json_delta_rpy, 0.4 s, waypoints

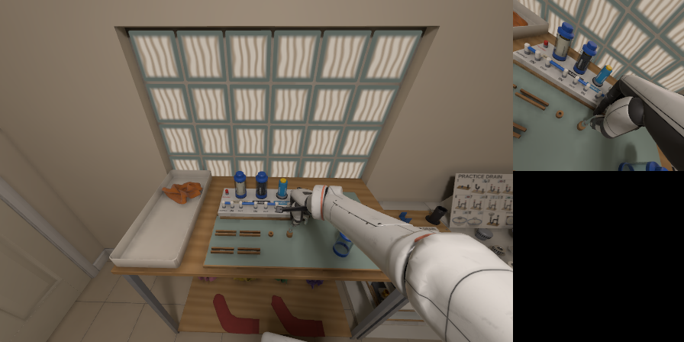R 515 118 124, 5 6 -100, 99 16 6, 0, tips 21 54 176, 23 79 178, 9 62 94, -14 58 83, -30 58 75. Base. Camera 27 174 697, 80 16 -58, 19 -98 0

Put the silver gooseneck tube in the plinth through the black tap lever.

{"arm": {"position": {"x": 38.1, "y": -4.4, "z": 51.7}, "rotation": {"roll": -0.3, "pitch": 0.1, "yaw": 0.0}, "thumb": {"thumb_x": 1.0, "thumb_y": 11.2, "thumb_z": -3.6}, "index": {"index_x": 1.9, "index_y": -11.8, "index_z": -4.0}, "middle": {"middle_x": 0.0, "middle_y": 1.0, "middle_z": -3.5}, "ring": {"ring_x": -1.0, "ring_y": 1.2, "ring_z": -3.5}, "little": {"little_x": 0.0, "little_y": 0.9, "little_z": -2.6}}, "base": {"forward": 0.0, "left": -0.1, "turn_left": 0.0}}
